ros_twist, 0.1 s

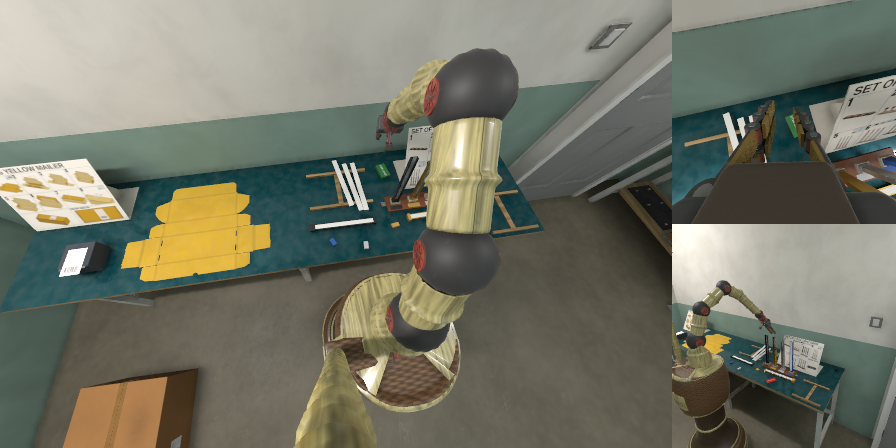R 766 -139 1017, 56 -14 -81, -20 -98 3, 30. Base. Head -9 64. Camera 39 180 1720, 43 -7 -90, -15 -99 0

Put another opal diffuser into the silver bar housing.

twist: {linear: {x: 0.109, y: 0.137, z: -0.223}, angular: {x: -0.05, y: 0.90, z: 0.28}}
gripper: {position: 0.030}
cmd_vel: {linear: {x: 0.000, y: 0.000}, angular: {z: 0.00}}
head: {pan: 0.00, tilt: 0.00}
